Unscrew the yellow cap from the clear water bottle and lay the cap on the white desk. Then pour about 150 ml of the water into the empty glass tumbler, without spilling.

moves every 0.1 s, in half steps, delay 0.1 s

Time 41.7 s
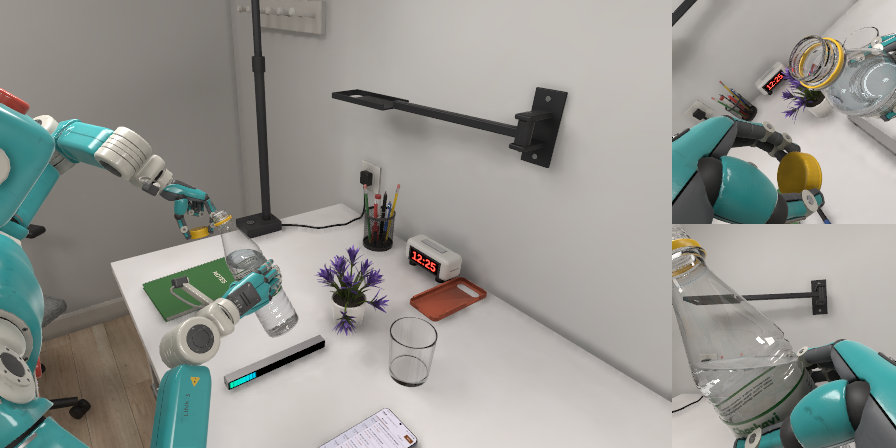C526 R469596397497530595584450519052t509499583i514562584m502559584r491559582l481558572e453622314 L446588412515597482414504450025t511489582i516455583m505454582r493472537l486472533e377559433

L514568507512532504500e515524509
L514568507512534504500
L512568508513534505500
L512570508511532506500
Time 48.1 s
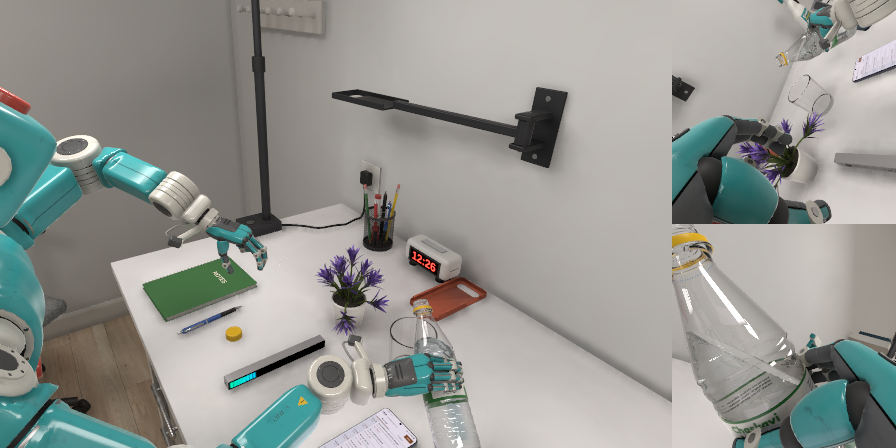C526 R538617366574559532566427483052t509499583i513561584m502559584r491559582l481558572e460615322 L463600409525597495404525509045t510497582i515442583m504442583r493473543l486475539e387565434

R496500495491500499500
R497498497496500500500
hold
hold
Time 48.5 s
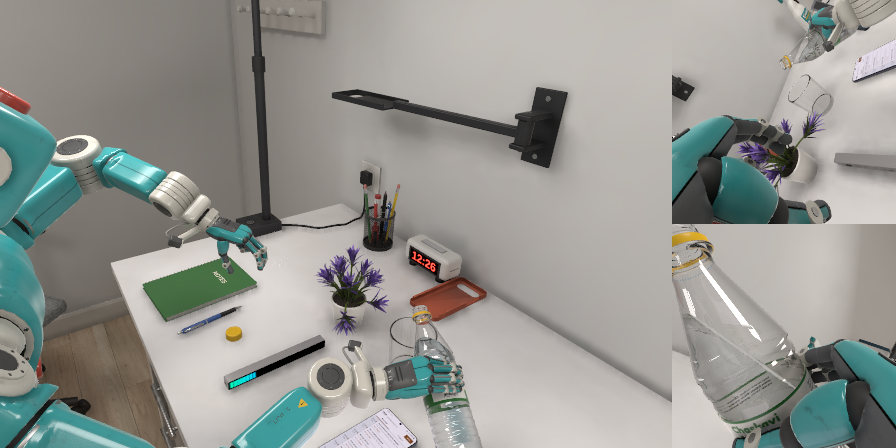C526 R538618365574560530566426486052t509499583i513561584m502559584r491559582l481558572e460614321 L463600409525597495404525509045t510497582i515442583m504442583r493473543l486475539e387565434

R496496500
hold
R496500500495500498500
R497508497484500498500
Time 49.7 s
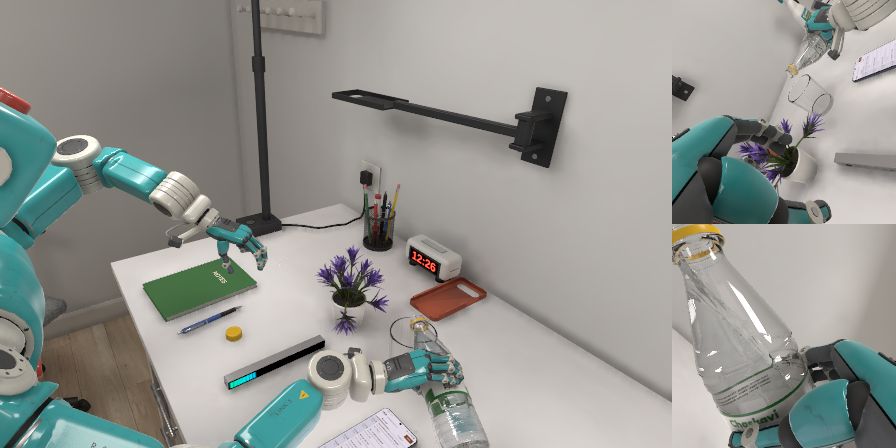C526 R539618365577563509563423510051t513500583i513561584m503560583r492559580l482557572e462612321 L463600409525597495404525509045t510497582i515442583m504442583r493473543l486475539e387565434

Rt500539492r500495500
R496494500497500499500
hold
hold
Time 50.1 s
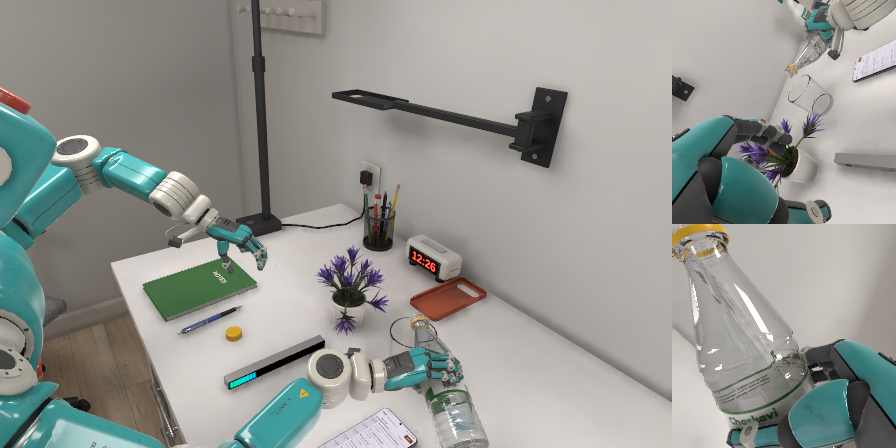C526 R538617365577563508562423511050t515500583i512561584m502559583r491558580l482557572e462612321 L463600409525597495404525509045t510497582i515442583m504442583r493473543l486475539e387565434

R497494497497500499500
hold
R496494500
hold
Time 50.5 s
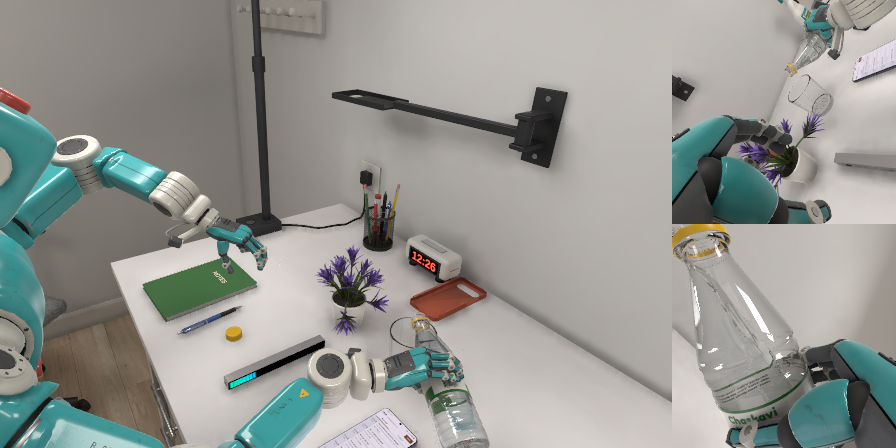C526 R539617365577563507562422512050t515500583i512561584m502559583r491558580l482557572e462612321 L463600409525597495404525509045t510497582i515442583m504442583r493473543l486475539e387565434

hold
R496496500497500499500
hold
hold
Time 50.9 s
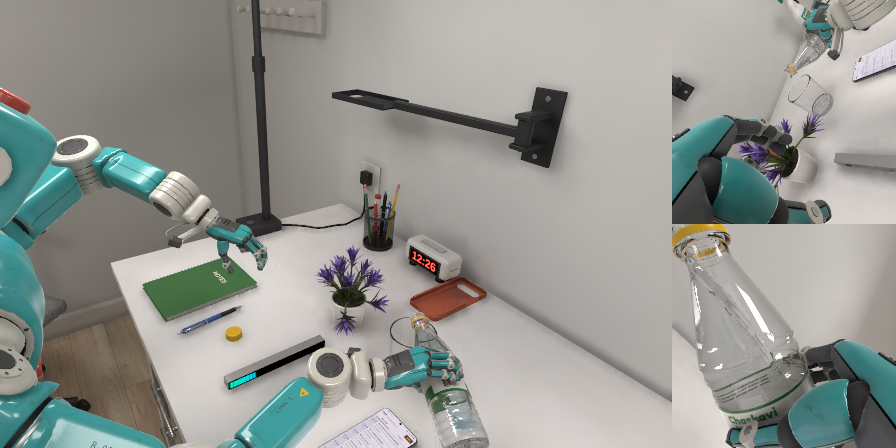C526 R539617365577563507562422513050t515500583i512561584m502559583r491558580l482557572e462612321 L463600409525597495404525509045t510497582i515442583m504442583r493473543l486475539e387565434

hold
R495494498
hold
hold
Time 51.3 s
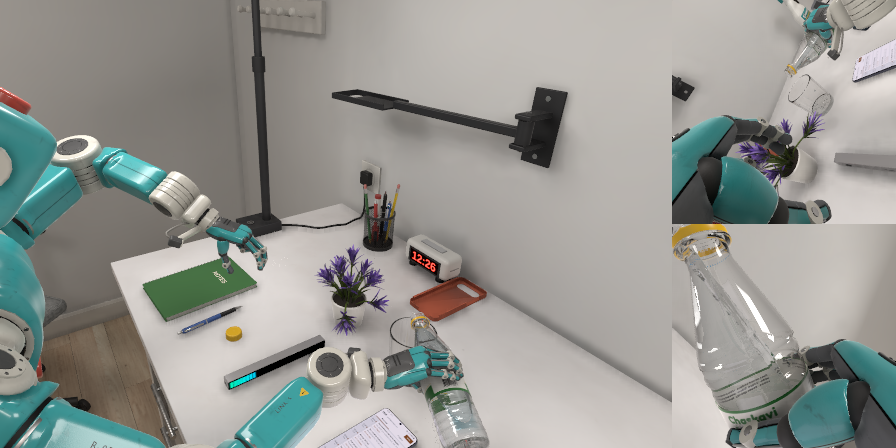C526 R538617365578563507562422513050t515500583i512561584m502559583r491558580l482557572e462612321 L463600409525597495404525509045t510497582i515442583m504442583r493473543l486475539e387565434

R495496498
hold
hold
hold
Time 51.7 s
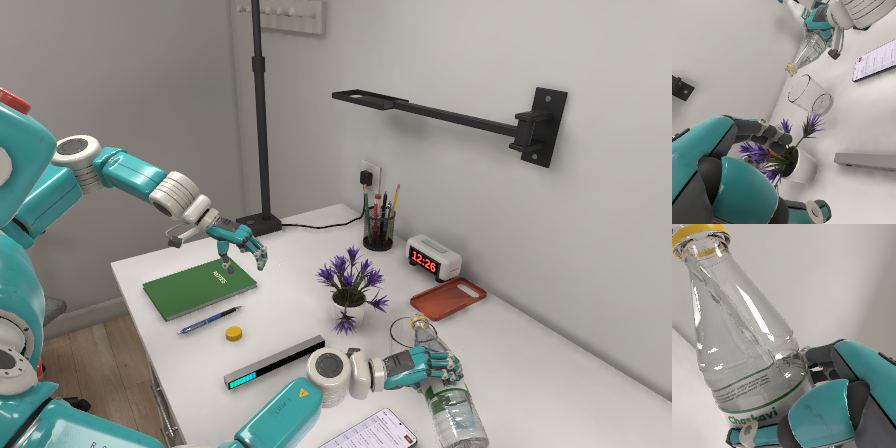C526 R538617365578563507562422513050t515500583i512561584m502559583r491558580l482557572e462612321 L463600409525597495404525509045t510497582i515442583m504442583r493473543l486475539e387565434

hold
hold
hold
R496494500498500501500
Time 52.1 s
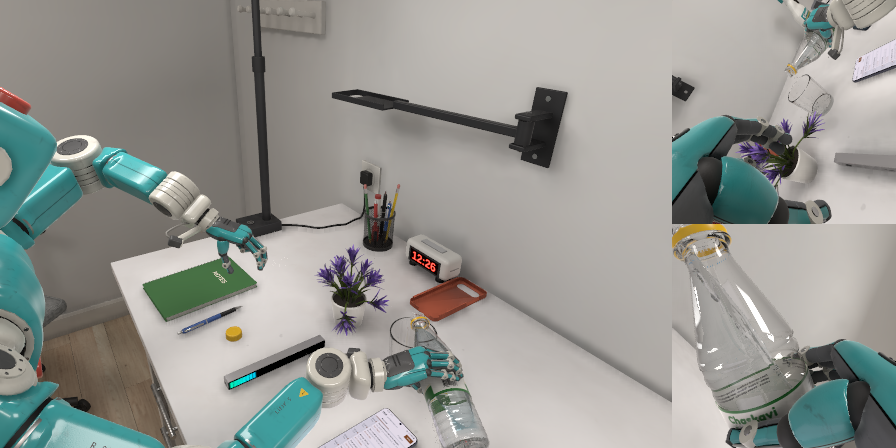C526 R538617365578563507562422513050t515500583i512561584m502559583r491558580l482557572e462612321 L463600409525597495404525509045t510497582i515442583m504442583r493473543l486475539e387565434

R496492500496500500500
R496492500
R496492500
hold
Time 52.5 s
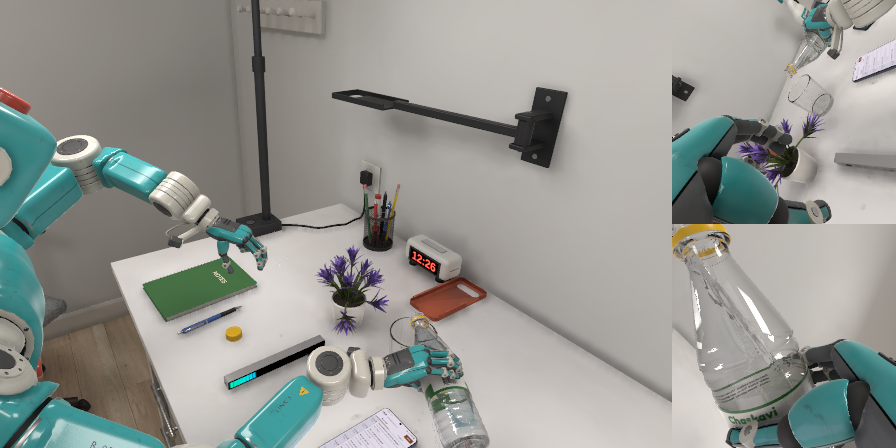C526 R538616365577563506562423514050t515500583i512561584m502559583r491558580l482557572e462612321 L463600409525597495404525509045t510497582i515442583m504442583r493473543l486475539e387565434

R495494498497502499500
hold
R496494500497500499500
hold
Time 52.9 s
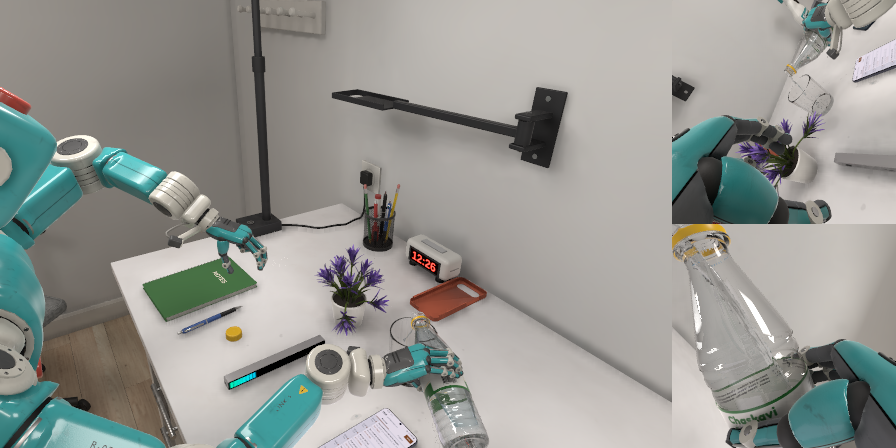C526 R538616365578563504562423515050t515500583i512561584m502559583r491558580l482557572e462612321 L463600409525597495404525509045t510497582i515442583m504442583r493473543l486475539e387565434

hold
R497496499498500501500
hold
R496494500
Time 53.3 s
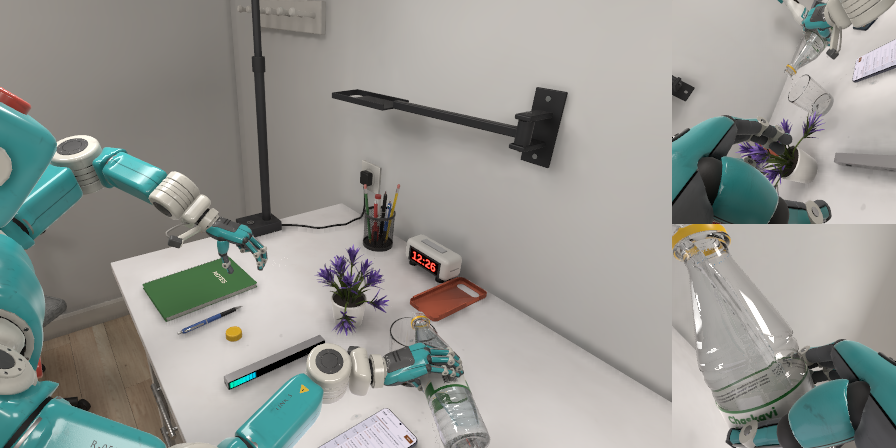C526 R539616365577563504562423516050t515500583i512561584m502559583r491558580l482557572e462611321 L463600409525597495404525509045t510497582i515442583m504442583r493473543l486475539e387565434

R495494498497500499500
R495494498
hold
hold
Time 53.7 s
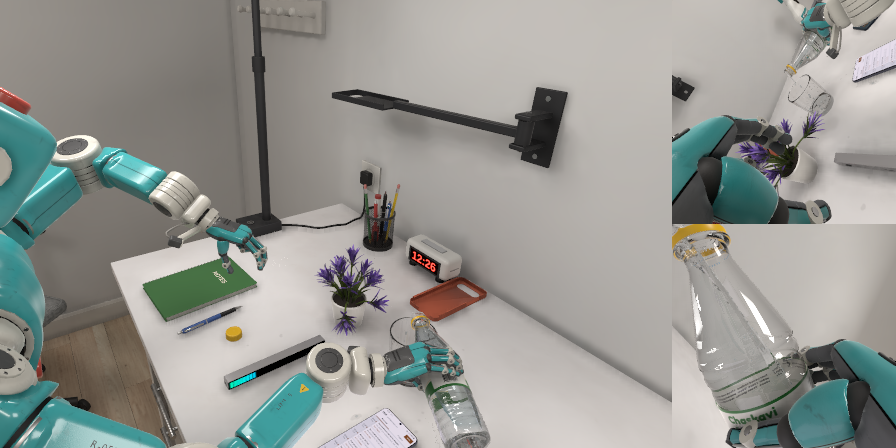C526 R538615365578563503562423516050t515500583i512561584m502559583r491558580l482557572e462611321 L463600409525597495404525509045t510497582i515442583m504442583r493473543l486475539e387565434

hold
hold
hold
hold
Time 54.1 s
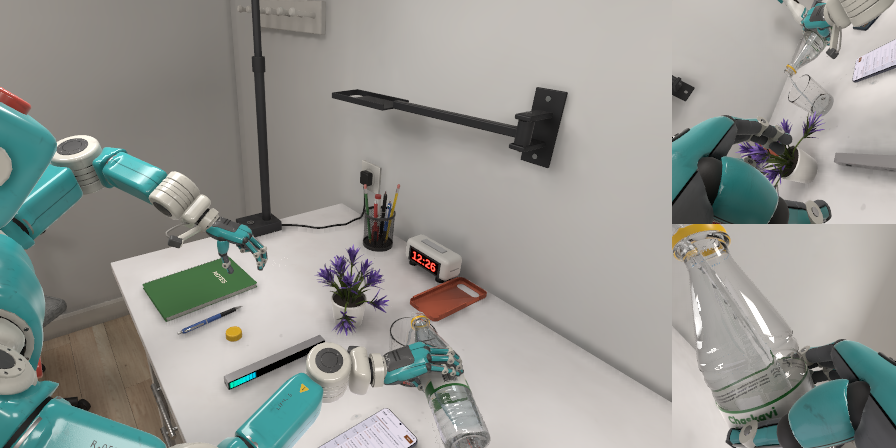C526 R538615365578563503562423516050t515500583i512561584m502559583r491558580l482557572e462611321 L463600409525597495404525509045t510497582i515442583m504442583r493473543l486475539e387565434

R496494500
R496492500497500499500
hold
R496494500497500499500
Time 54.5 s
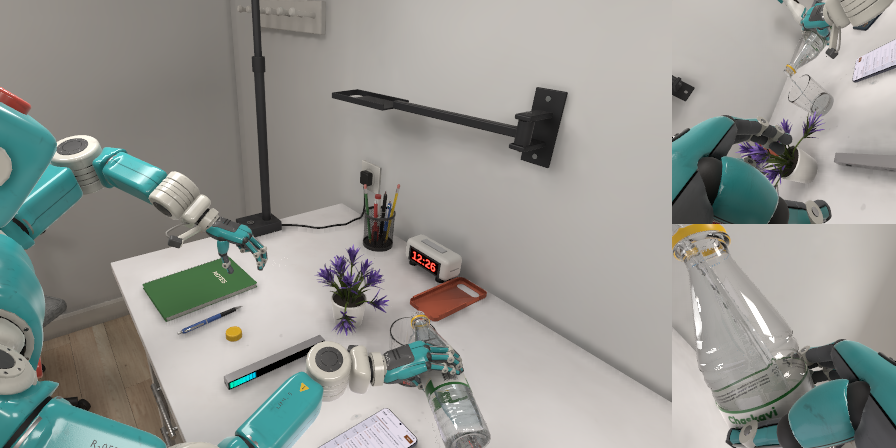C526 R538615365578563503561423517050t515500583i512561584m502559583r491558580l482557572e463611321 L463600409525597495404525509045t510497582i515442583m504442583r493473543l486475539e387565434

hold
R496496500497500499500
hold
R496494500498500501500
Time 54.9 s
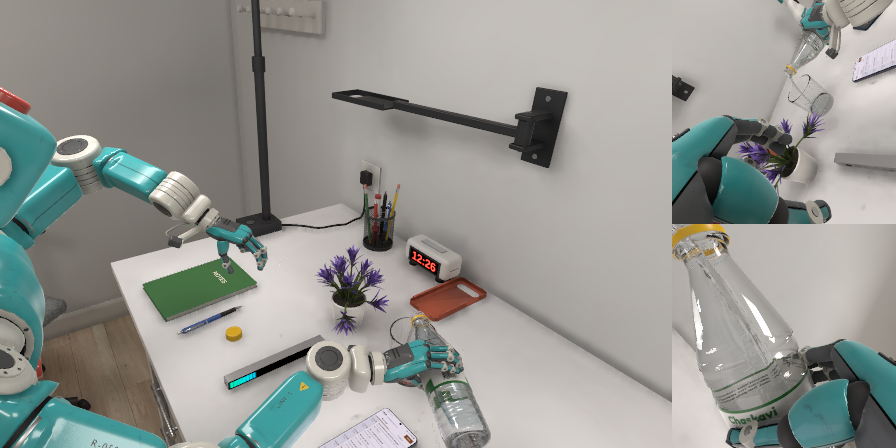C526 R538615365578562502561423518050t515500583i512561584m502559583r491558580l482557572e463611321 L463600409525597495404525509045t510497582i515442583m504442583r493473543l486475539e387565434

hold
R497496497500500500500
R497508497513500501500
R496520495527500502500
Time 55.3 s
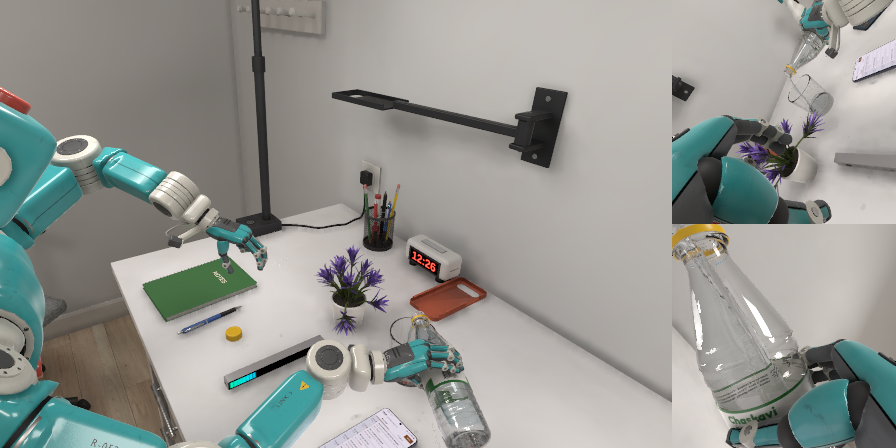C526 R538615365578563504562423516050t515500583i512561584m502559583r491558580l482557572e462611321 L463600409525597495404525509045t510497582i515442583m504442583r493473543l486475539e387565434

R495522498534500503500e494510507
R496518500536500505500
R496508500532500504500
R496500502525500503500
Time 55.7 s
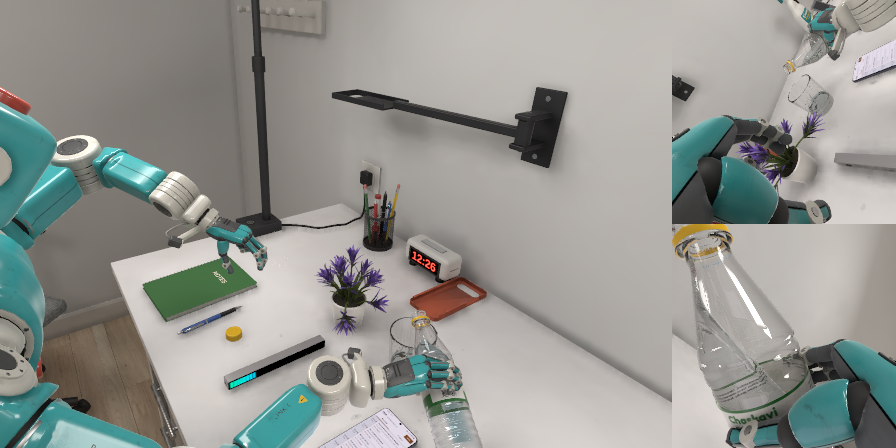C526 R538620365576563518564423498050t515500583i512561584m502559583r491558580l482557572e461613321 L463600409525597495404525509045t510497582i515442583m504442583r493473543l486475539e388565434

R496496502515500500500
hold
R495496498500500500500
hold
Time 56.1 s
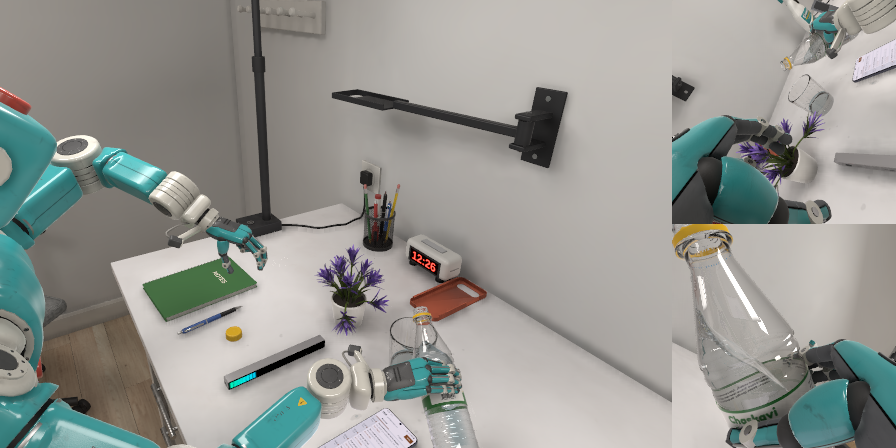C526 R538620366575561524565424491050t515500583i512561584m502559583r491558580l482557572e460614322 L463600409525597495404525509045t510497582i515442583m504442583r493473543l486475539e388565434

hold
hold
hold
hold
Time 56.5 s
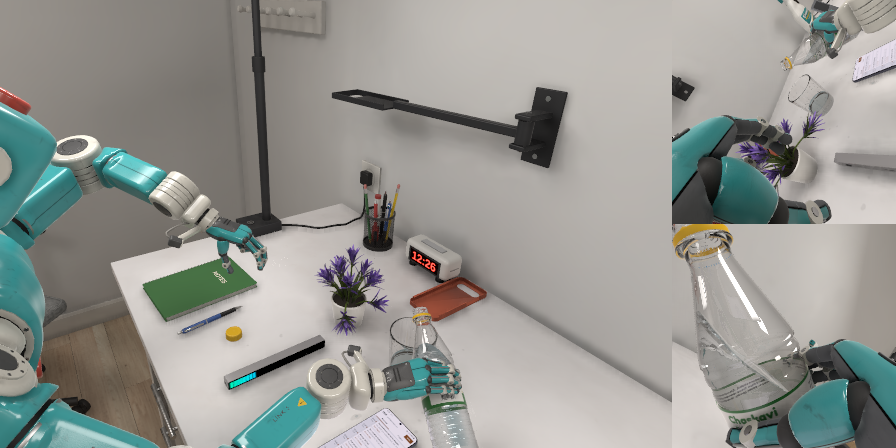C526 R538620365575561524565424491050t515500583i512561584m502559583r491558580l482557572e460614322 L463600409525597495404525509045t510497582i515442583m504442583r493473543l486475539e388565434

hold
hold
hold
R497500497488500498500
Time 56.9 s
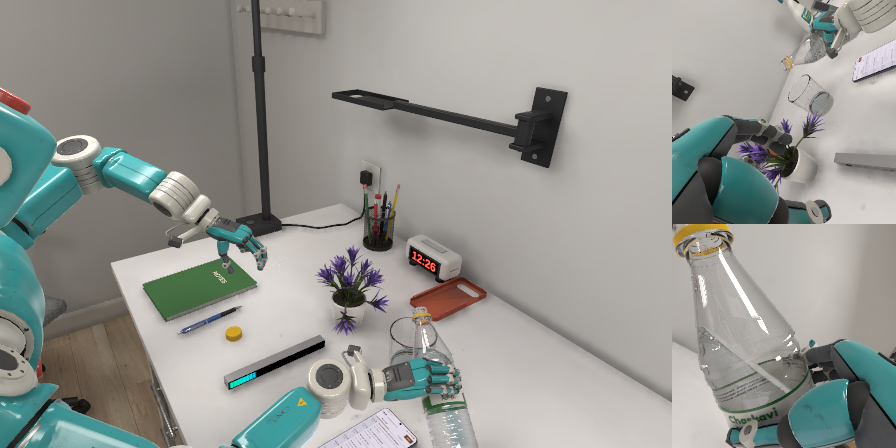C526 R538620365575561524565424491050t515500583i512561584m502559583r491558580l482557572e460614322 L463600409525597495404525509045t510497582i515442583m504442583r493473543l486475539e388565434

R496502495477500496500
R496498495472500494500
R495492498470500495500
R495484498470500495500
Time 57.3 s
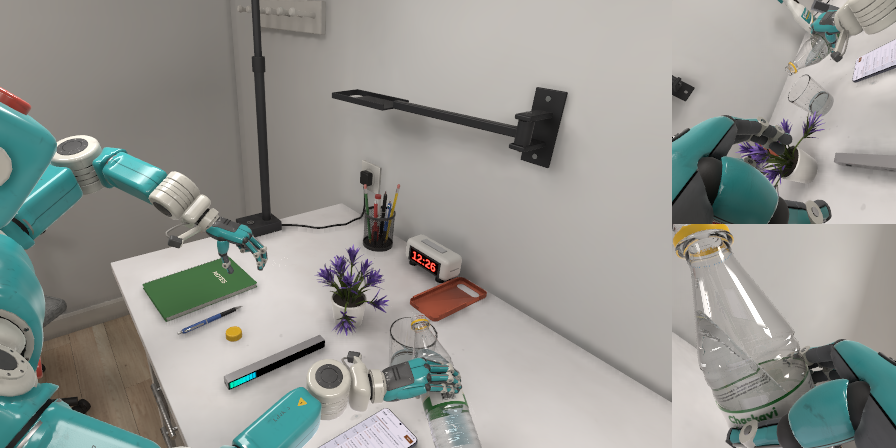C526 R538621365577562514563422503050t515500583i512561584m502559583r491558580l482557572e461614321 L463600409525597495404525509045t510497582i515442583m504442583r493473543l486475539e388565434

R495480498472498496500
R496478500477498496500
R496482500481500497500
R496486500486500497500
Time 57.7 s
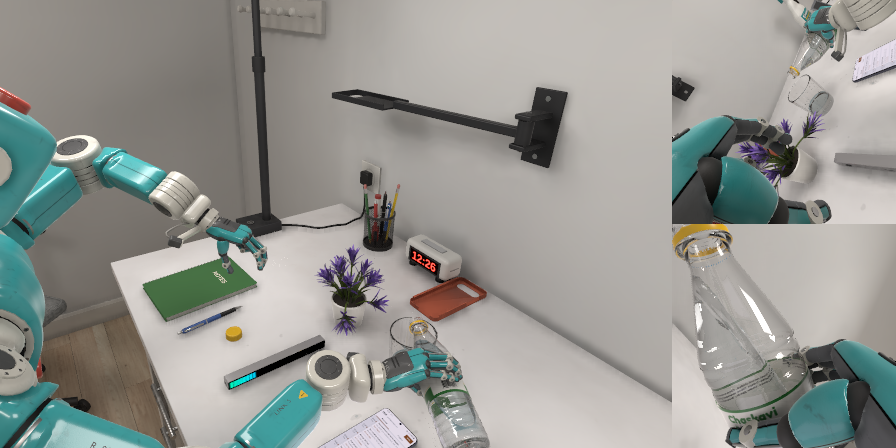C526 R538617364578562503561423518050t515500583i512561584m502559583r491558580l482557572e462612320 L463600409525597495404525509045t510497582i515442583m504442583r493473543l486475539e387565434

R496488500488500498500
R496490500
hold
R497496499497500499500
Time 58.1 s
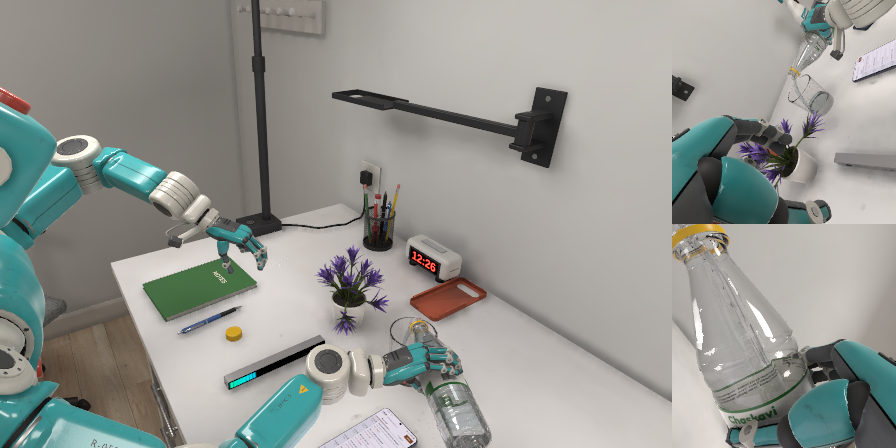C526 R538616364579561499560423523050t515500583i512561584m502559583r491558580l482557572e463611320 L463600409525597495404525509045t510497582i515442583m504442583r493473543l486475539e388565434

R497496499
R496494500
hold
hold
